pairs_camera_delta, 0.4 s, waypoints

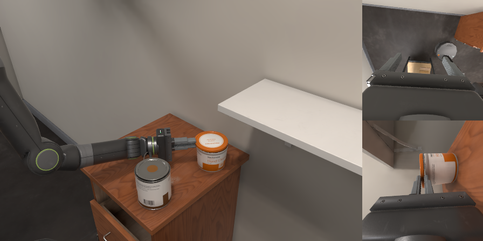R 38 77 1051, 99 -7 9, 2 85 53, 9. L -840 -726 1388, 1 85 53, 70 37 -61, 110. Camera 723, -1 -85 -53

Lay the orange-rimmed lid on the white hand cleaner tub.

R: position x=+0 y=+6 z=+4 rotation rx=+0.3 ry=+0.2 rz=+0.7 grip=+15 | L: position x=+0 y=+1 z=-1 rotation rx=+0.1 ry=+0.0 rz=+0.0
